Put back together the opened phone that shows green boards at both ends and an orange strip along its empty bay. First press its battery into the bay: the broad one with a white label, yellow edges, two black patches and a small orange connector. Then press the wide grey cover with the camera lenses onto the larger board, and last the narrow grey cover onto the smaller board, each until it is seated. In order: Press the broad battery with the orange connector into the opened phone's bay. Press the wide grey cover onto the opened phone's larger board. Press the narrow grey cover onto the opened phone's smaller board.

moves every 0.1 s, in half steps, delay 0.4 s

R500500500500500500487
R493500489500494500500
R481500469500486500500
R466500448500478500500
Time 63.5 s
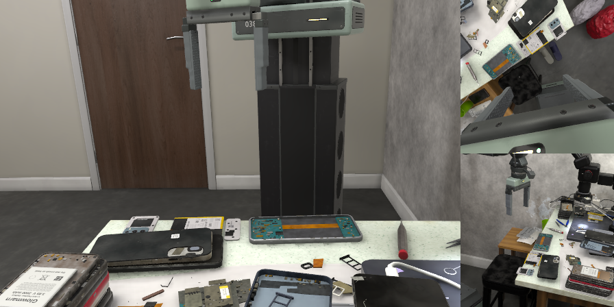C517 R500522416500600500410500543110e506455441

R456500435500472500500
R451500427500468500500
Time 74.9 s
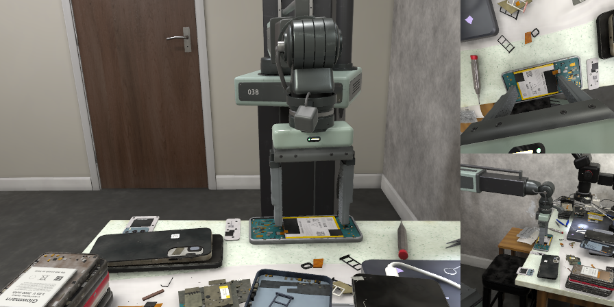C517 R530572388500600500400500506089e531505414

hold
hold
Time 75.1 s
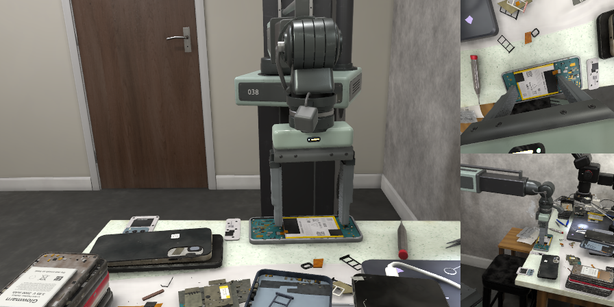C517 R530572388500600500400500506089e531505414

R500498500500500500460
R500500500500500500460
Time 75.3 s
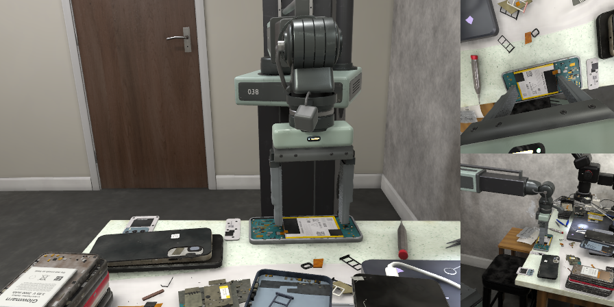C517 R530572388500600500400500506089e531505414

R500500500500500500468
hold
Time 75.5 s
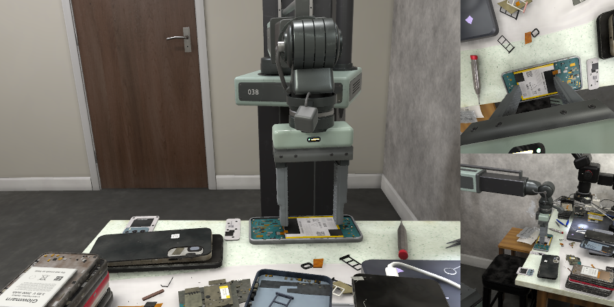C517 R530572388500600500400500506057e531505414

hold
hold
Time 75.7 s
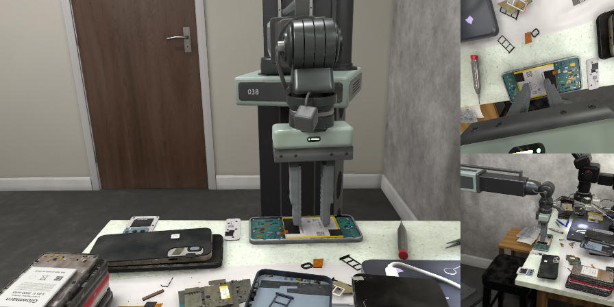C517 R530572388500600500400500506018e531505414

hold
R500500500
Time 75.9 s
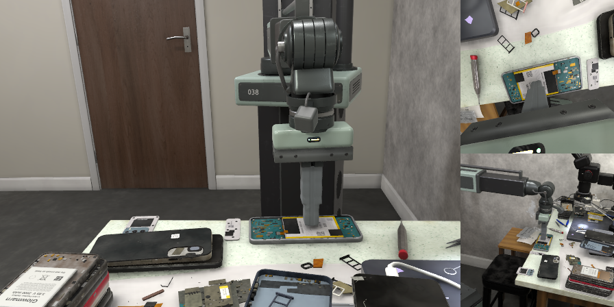C517 R530572388500600500400500506000e531505413

R500504500
R500508500
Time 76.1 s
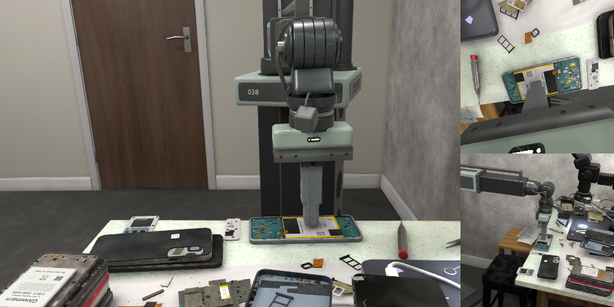C517 R530572388500600500400500506000e531505414

hold
R500502500
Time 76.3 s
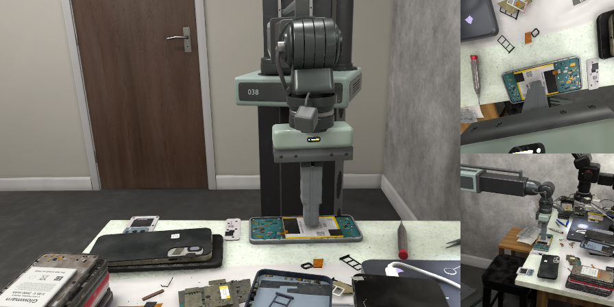C517 R530572388500600500400500506000e531505414

hold
hold
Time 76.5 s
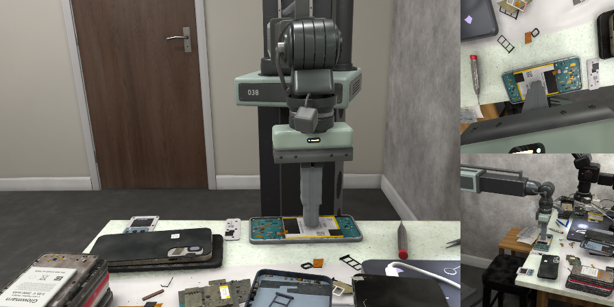C517 R530573388500600500400500506000e531506413

R500496500
R500486500e502486501
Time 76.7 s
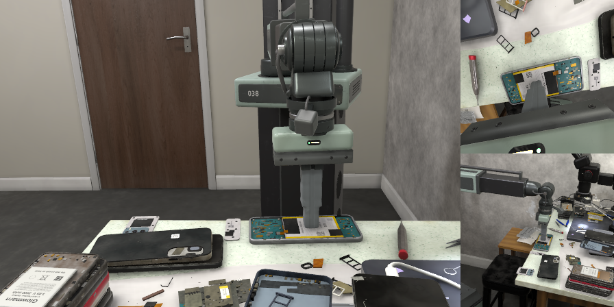C517 R530573388500600500400500506000e531506413

R500474500e502474501
R500470500e502470501
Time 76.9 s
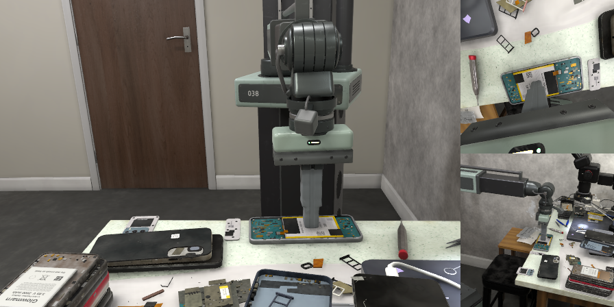C517 R530573388500600500400500506000e531506414

R500480500e501480503
hold
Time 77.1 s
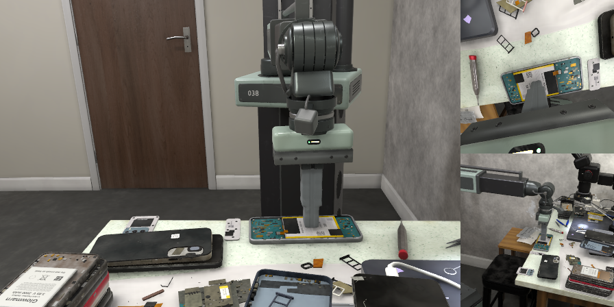C517 R530573388500600500400500506000e531506413

hold
hold
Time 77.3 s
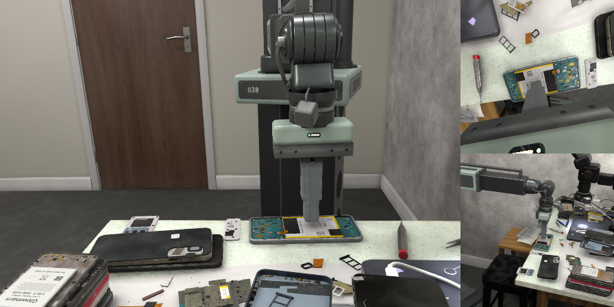C517 R530570388500600500400500506000e531504413

hold
R473498505500500500540
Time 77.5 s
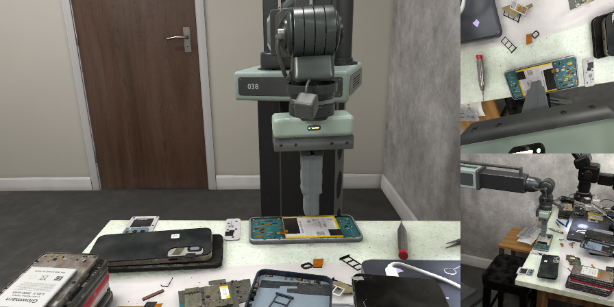C517 R530568388500600500400500506000e531501413

R444498510500500500540
R416500513500500500540
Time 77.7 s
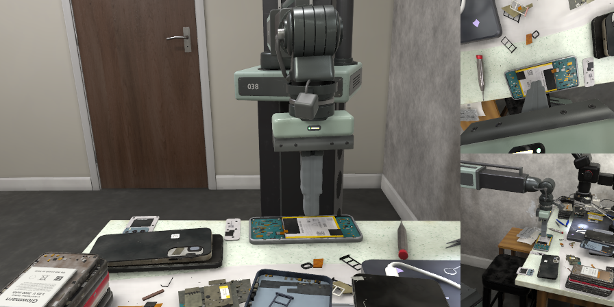C517 R530568388500600500400500506000e531501413

R402500517500500500540
R394500518500500500540
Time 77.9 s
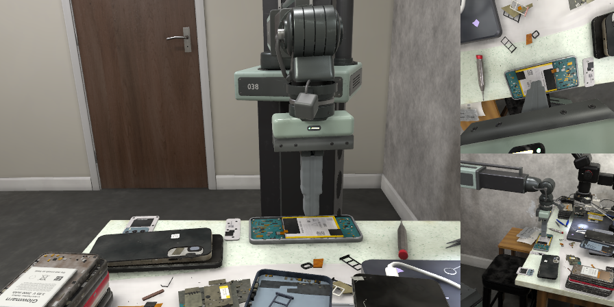C517 R530568388500600500400500505000e531501413

R392500517499500502540
R393500516499500502518
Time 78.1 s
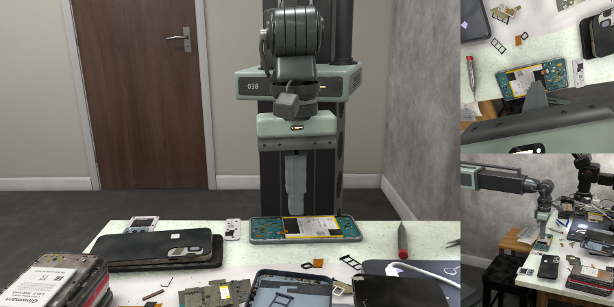C517 R522568390500600500400500505000e526501414

R395500517
R392498517
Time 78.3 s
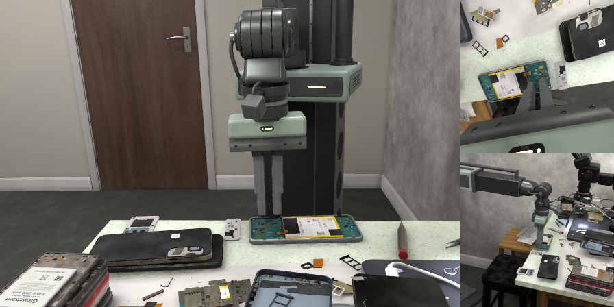C517 R511568391501600500400501506027e517501416

R394498518
R395500517
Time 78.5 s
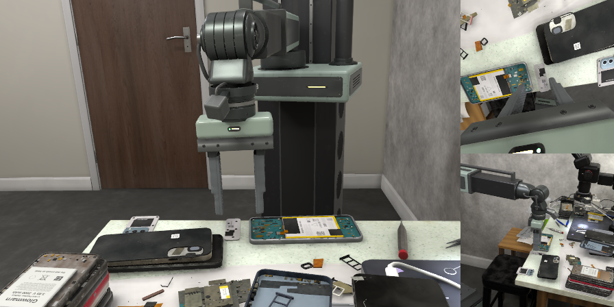C517 R500568393501600500400501505058e507501418

R399500517
R419500513
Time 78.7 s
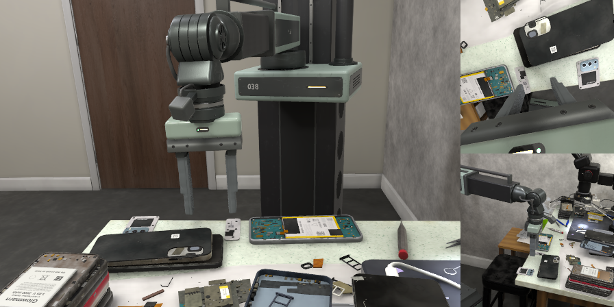C517 R488568395501600499400501505058e497501419

R444498510
R471498505
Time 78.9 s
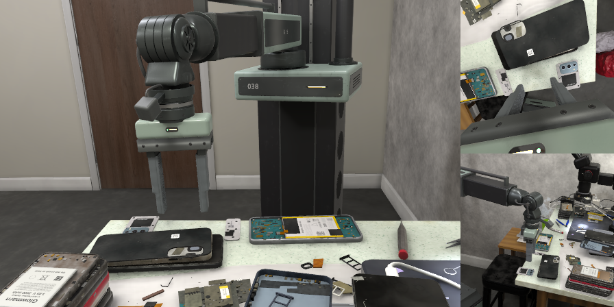C517 R477568396501600500400501505058e487501420

R490500501
hold
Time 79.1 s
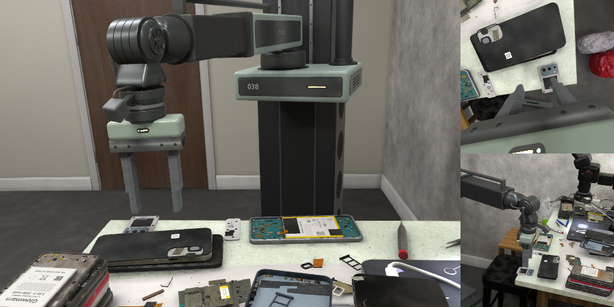C517 R466568398501600500400501506058e477501421

hold
R502500501
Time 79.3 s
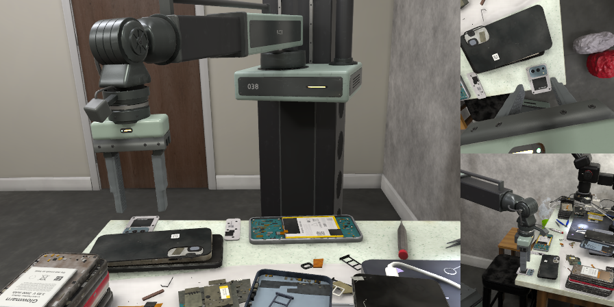C517 R461568399501600500400501506058e472501422

R502510501e503510499
R500524500e501524498
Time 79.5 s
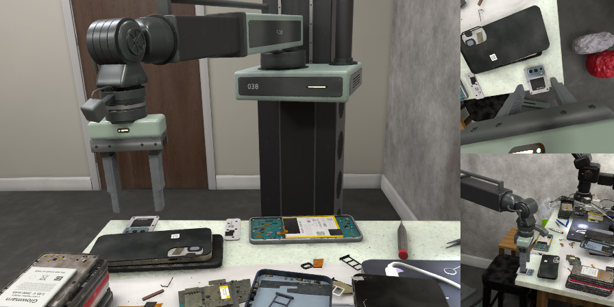C517 R461568399500600500400500505058e471501422

R500534500e501534498
R500532500e501532498
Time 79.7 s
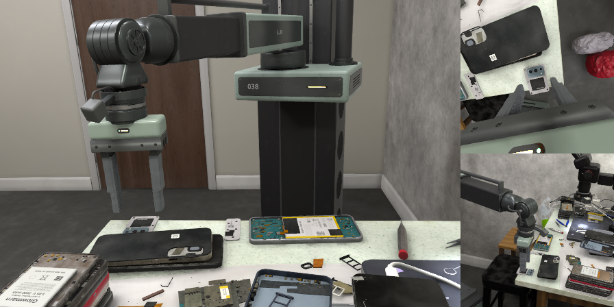C517 R461568399500600500400500505058e471501422

R500520500e501520498
hold
